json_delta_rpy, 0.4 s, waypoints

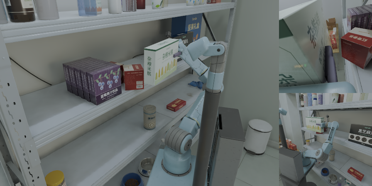R 190 -191 589, 24 97 1, 97 -24 2, 58. Base. Camera -17 860 869, 28 -86 -43, -95 -31 -2

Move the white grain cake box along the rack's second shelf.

{"arm": {"position": {"x": -16.2, "y": -144.0, "z": -24.1}, "rotation": {"roll": 0.4, "pitch": -0.3, "yaw": -15.9}, "grip": 0.73}, "base": {"forward": -0.1, "left": 0.1, "turn_left": 0.0}}
